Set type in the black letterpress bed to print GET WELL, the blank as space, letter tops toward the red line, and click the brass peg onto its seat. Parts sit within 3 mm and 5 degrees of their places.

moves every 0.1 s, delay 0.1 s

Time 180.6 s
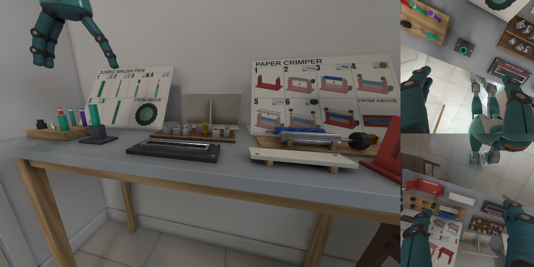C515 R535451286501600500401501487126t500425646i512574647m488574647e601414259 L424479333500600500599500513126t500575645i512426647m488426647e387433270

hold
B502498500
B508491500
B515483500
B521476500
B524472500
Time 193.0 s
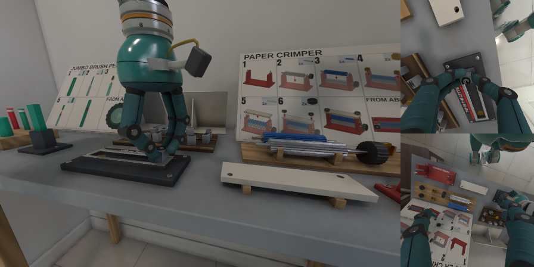C515 R540451288501600500401501487126t500425646i512574647m488574647e605414262 L484519300501600507445506417015t500517645i512490644m488481647e410449290

L506491510499519500500i500492502m500498500
L509496513499530500500i500493502
L512500518499540501500t500502500
L514500521499546501500i500497501e516507508
L515500522499549501500e516506507
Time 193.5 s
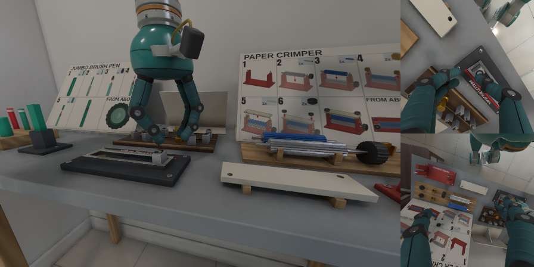C515 R539451288501600500401501487126t500425646i512574647m488574647e605414262 L489516307503600504410505457027t500523645i512480646m488478647e415451292

L515500522499550501500e517506507
L515501522500551501500
L515500522500551501500
L515500522501550501500
L515500522501550501500e523504505
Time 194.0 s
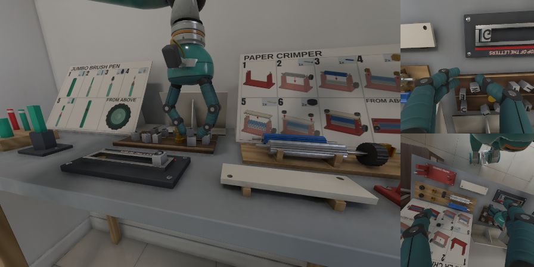C515 R539452288501600500401501487126t500425646i512574647m488574647e605415262 L497516319502600499413502548028t500523645i512478647m488478647e426457296

L514500521501549501500e523502504
L514500520501548501500e522503503
L513500518501543500500e519503502
L510500515502534500500
L506502510501522500500
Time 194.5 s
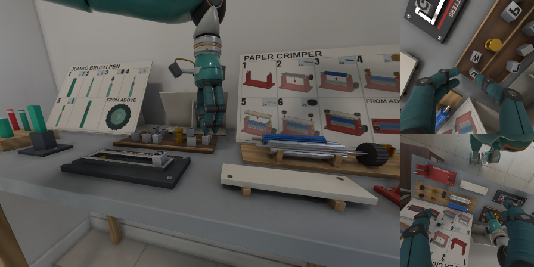C515 R540452288501600500401501487126t500425646i512574647m488574647e605414262 L504516329500600499474501597028t500523645i512478647m488478647e436458298

L503503505500513500500
L501503502501506500500
L501503500
hold
L500500500
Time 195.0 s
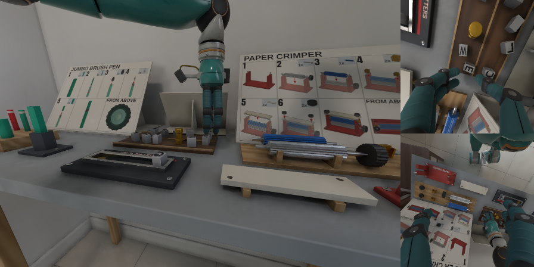C515 R539451288501600500401501487126t500425646i512574647m488574647e605413262 L505517333500600501498499600028t500523645i512478647m488478647e439458299

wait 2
L499501500
L498503501
L498505501
L498505501499499500500
L499505500
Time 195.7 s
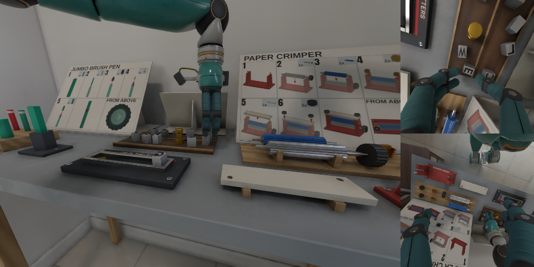C515 R539451288501600500401501487126t500425646i512574647m488574647e605413262 L505518333500600501498499600028t500523645i512478647m488478647e438459299

L500505500
L500505500
L500505500
L500505500
L500505500
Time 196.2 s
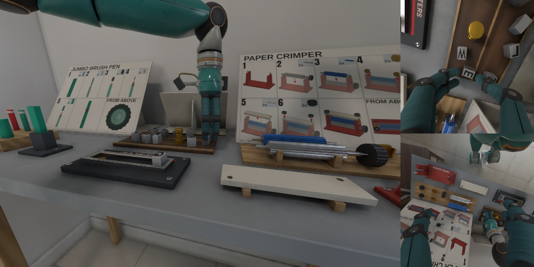C515 R539451288501600500401501487126t500425646i512574647m488574647e605413262 L504521333500600500497500600028t500523645i512478647m488478647e438461300

L500505500
L500505500
L500503500
L500501500
hold
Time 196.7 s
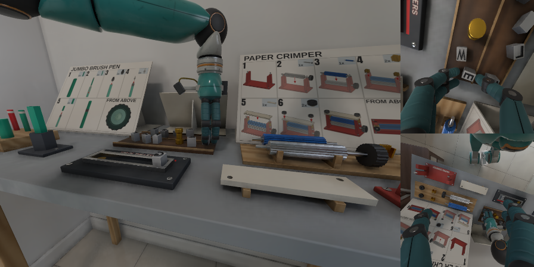C515 R539451288501600500401501487126t500425646i512574647m488574647e605413262 L504523333500600500497500600028t500523645i512478647m488478647e438462300

hold
Lt500496501i500505500m500505500
L500500501501501500500
Lt500496500i500506500m500505500
L500500501t500494500i500505500m500505500
Lt500496499i500503499m500503499
L500499500t500494498i500505498m500504499
